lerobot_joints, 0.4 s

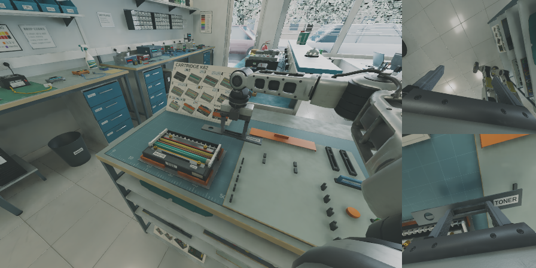R joints 97 58 -99 84 94 -87 76, 490 -356 93, 0 0 -100, -77 -64 0, 76. L joints 2 112 10 114 115 -91 25, 334 390 221, 0 0 -100, 0 -100 0, 110. Torso joints 426. Base. Head -25 37. Camera 119 -37 433, 72 -34 -60, -42 -91 0
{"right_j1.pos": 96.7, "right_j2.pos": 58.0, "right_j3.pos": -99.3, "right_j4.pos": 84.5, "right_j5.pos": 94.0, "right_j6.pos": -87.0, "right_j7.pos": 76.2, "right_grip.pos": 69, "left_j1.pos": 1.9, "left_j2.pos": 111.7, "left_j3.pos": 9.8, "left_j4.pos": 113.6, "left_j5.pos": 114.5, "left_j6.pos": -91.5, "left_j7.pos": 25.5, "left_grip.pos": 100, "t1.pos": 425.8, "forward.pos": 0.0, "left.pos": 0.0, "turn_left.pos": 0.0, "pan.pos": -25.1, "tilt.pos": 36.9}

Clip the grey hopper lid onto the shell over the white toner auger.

{"right_j1.pos": 95.0, "right_j2.pos": 42.7, "right_j3.pos": -97.6, "right_j4.pos": 76.5, "right_j5.pos": 94.7, "right_j6.pos": -86.8, "right_j7.pos": 83.5, "right_grip.pos": 60, "left_j1.pos": 1.9, "left_j2.pos": 111.7, "left_j3.pos": 9.8, "left_j4.pos": 113.6, "left_j5.pos": 114.5, "left_j6.pos": -91.5, "left_j7.pos": 25.5, "left_grip.pos": 100, "t1.pos": 426.0, "forward.pos": 0.0, "left.pos": 0.0, "turn_left.pos": 0.0, "pan.pos": -25.0, "tilt.pos": 36.9}
